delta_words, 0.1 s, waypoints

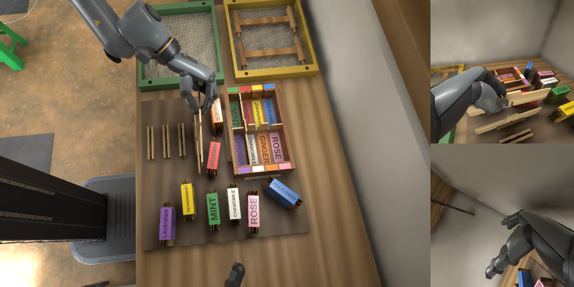R 68 386 -82, 68 0 74, 71 26 -65, 96, tips 17 -13 122, 29 106 124, 6 107 125, -18 107 121. L -37 574 296, 5 80 -60, -99 -2 -11, 0, tips 16 -38 123, 24 -53 125, 6 -54 124, -13 -41 57. Camera 722, 0 94 34, 100 0 0

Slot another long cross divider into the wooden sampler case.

R right 0 tipaway 0 L right 34 away 3 tipaway 2 cw 1 open 1t501490497i499507497m500504498r500500500
